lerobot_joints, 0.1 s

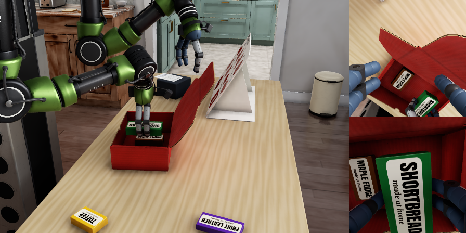R joints -46 -13 113 32 -75 126, 279 64 105, 0 0 -100, 15 -99 0, 51, tips 0 -34 145, 12 34 146, -12 34 146. L joints 16 -10 138 37 -105 132, 384 240 263, 0 1 -100, 64 -77 -1, 70, tips 0 44 145, 12 -43 147, -12 -43 147. Torso joints 719. Base. Camera 586 -920 600, -19 89 -41, 98 21 0
{"right_j1.pos": -45.8, "right_j2.pos": -12.6, "right_j3.pos": 112.5, "right_j4.pos": 31.9, "right_j5.pos": -75.4, "right_j6.pos": 125.6, "right_grip.pos": 40, "right_thumb_x.pos": 0.0, "right_thumb_y.pos": -34.0, "right_thumb_z.pos": 145.0, "right_index_x.pos": 11.5, "right_index_y.pos": 34.0, "right_index_z.pos": 146.5, "right_middle_x.pos": -11.5, "right_middle_y.pos": 34.3, "right_middle_z.pos": 146.4, "left_j1.pos": 15.6, "left_j2.pos": -9.6, "left_j3.pos": 137.7, "left_j4.pos": 37.1, "left_j5.pos": -105.5, "left_j6.pos": 131.7, "left_grip.pos": 56, "left_thumb_x.pos": 0.0, "left_thumb_y.pos": 44.1, "left_thumb_z.pos": 145.2, "left_index_x.pos": 11.5, "left_index_y.pos": -43.3, "left_index_z.pos": 146.5, "left_middle_x.pos": -11.5, "left_middle_y.pos": -43.4, "left_middle_z.pos": 146.5, "t1.pos": 719.3, "forward.pos": 0.0, "left.pos": 0.0, "turn_left.pos": 0.0}

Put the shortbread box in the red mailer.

{"right_j1.pos": -45.4, "right_j2.pos": -12.4, "right_j3.pos": 105.3, "right_j4.pos": 33.8, "right_j5.pos": -69.7, "right_j6.pos": 121.3, "right_grip.pos": 29, "right_thumb_x.pos": 0.0, "right_thumb_y.pos": -26.3, "right_thumb_z.pos": 144.0, "right_index_x.pos": 11.5, "right_index_y.pos": 26.2, "right_index_z.pos": 145.4, "right_middle_x.pos": -11.5, "right_middle_y.pos": 27.4, "right_middle_z.pos": 145.4, "left_j1.pos": 15.6, "left_j2.pos": -9.6, "left_j3.pos": 137.7, "left_j4.pos": 37.1, "left_j5.pos": -105.5, "left_j6.pos": 131.7, "left_grip.pos": 57, "left_thumb_x.pos": 0.0, "left_thumb_y.pos": 44.9, "left_thumb_z.pos": 145.2, "left_index_x.pos": 11.5, "left_index_y.pos": -43.7, "left_index_z.pos": 146.6, "left_middle_x.pos": -11.5, "left_middle_y.pos": -43.7, "left_middle_z.pos": 146.5, "t1.pos": 719.3, "forward.pos": 0.0, "left.pos": 0.0, "turn_left.pos": 0.0}
